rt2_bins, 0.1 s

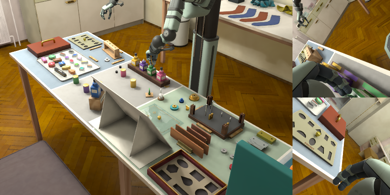R 473 -486 116, 9 -2 -100, 99 -8 9, 24, tips 12 21 105, 20 57 106, 5 58 106, -8 34 55. L 457 296 92, -1 0 -100, 1 100 0, 5, tips 12 -29 104, 19 -44 103, 6 -51 105, -9 -36 47. Base. Camera 1173 1754 942, -35 -75 -56, -91 42 0

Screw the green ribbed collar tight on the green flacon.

0 128 128 128 128 128 128 177 128 128 128 128 128 128 128 128 128 128 128 128 128 128 131 128 128 128 254 132 126 127 128 129 129 128 127 129 128 128 128 128 128 128
